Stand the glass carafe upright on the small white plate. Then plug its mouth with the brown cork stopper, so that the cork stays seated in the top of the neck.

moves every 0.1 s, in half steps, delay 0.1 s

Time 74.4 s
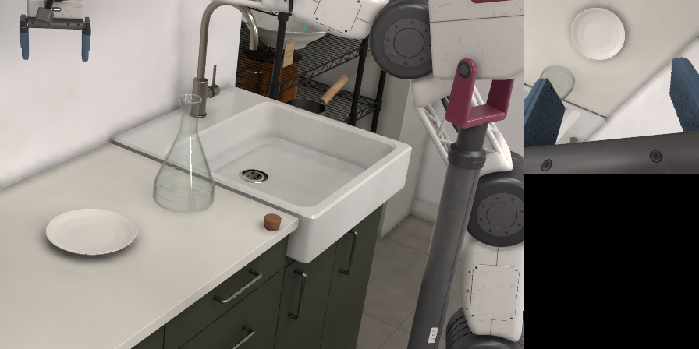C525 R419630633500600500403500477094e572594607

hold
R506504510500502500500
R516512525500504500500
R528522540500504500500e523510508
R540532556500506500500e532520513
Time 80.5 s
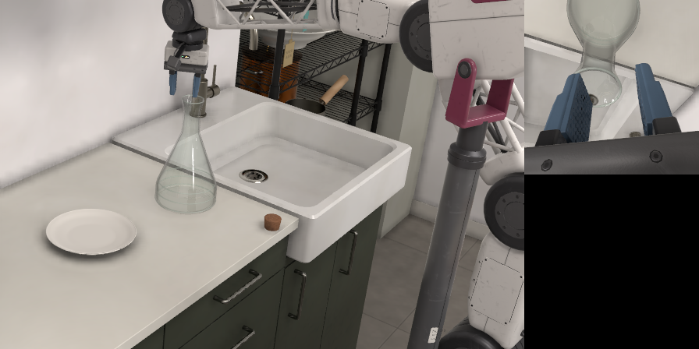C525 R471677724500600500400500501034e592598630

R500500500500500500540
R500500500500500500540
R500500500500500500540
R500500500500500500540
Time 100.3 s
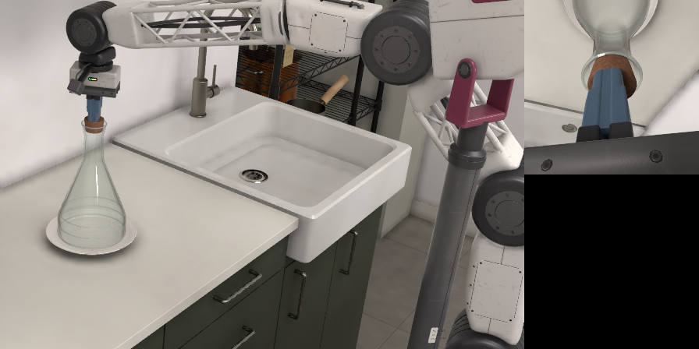C525 R429678675500600500400500501000e573601620

R500538500
R500538500
hold
hold
R500516500
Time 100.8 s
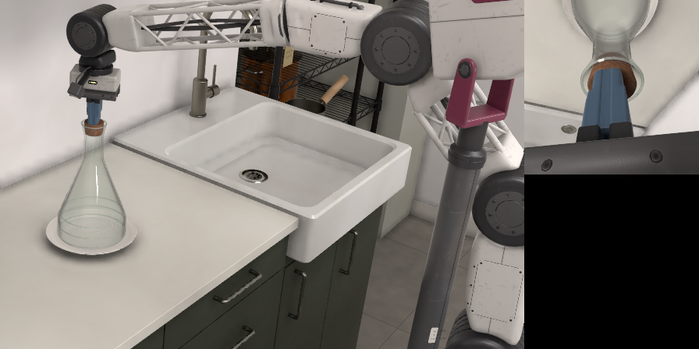C525 R429679675499600500400499501000e573602620

R502490501499500497540
R503456499500500500540
R510424494500500500540
R532432479500500500540
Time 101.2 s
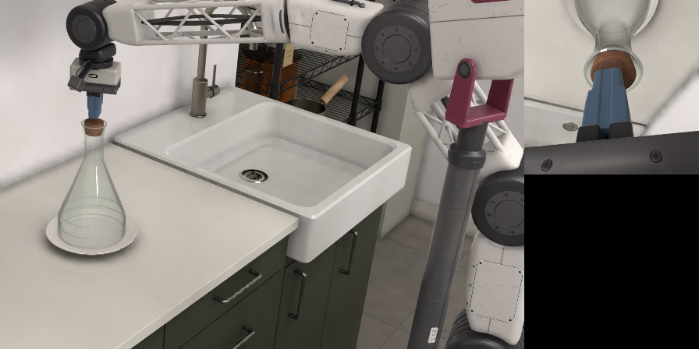C525 R430673675500600500400500501000e573601620

R558458463500500500540
R568480457500500500540
R566492458500500500540
R554500468500500500540
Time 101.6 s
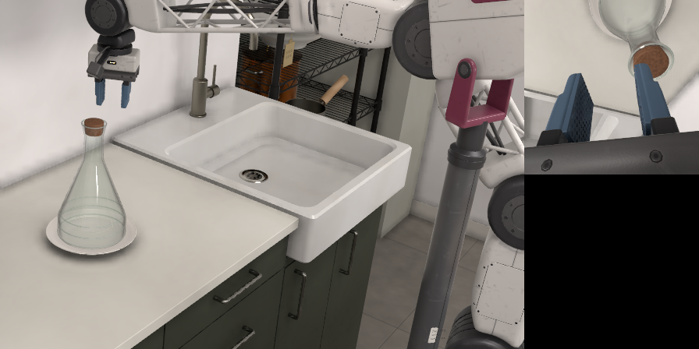C525 R441665668500600500400500501046e585595615

R540500476500500500540
R521500486
hold
R500500500
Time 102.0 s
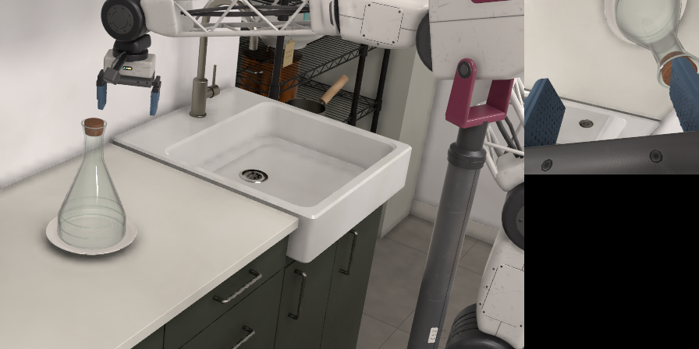C525 R448665664500600500400500501093e594593611

hold
hold
hold
hold
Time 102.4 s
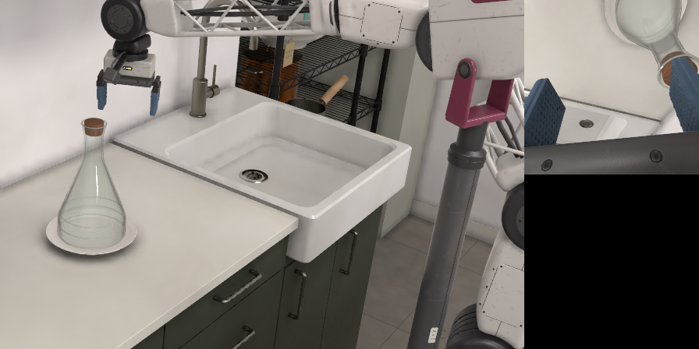C525 R448665664500600500400500501093e594593611

hold
hold
hold
hold
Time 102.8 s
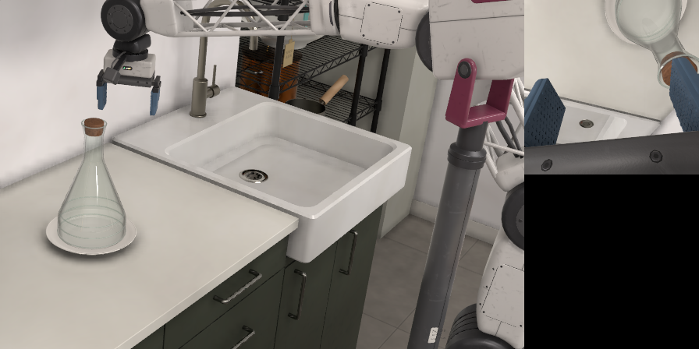C525 R448665664500600500400500501093e594593611

done
